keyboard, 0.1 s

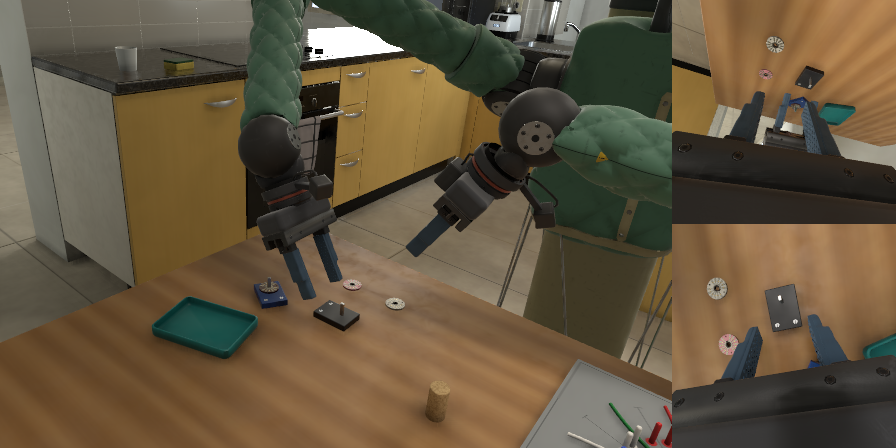R 3 407 654, 40 87 -30, -59 0 -81, 53. L 140 318 635, -47 84 27, -49 0 -87, 44. Camera 455, 3 43 90, 100 -6 0

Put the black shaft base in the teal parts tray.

R> d1 f6 s1
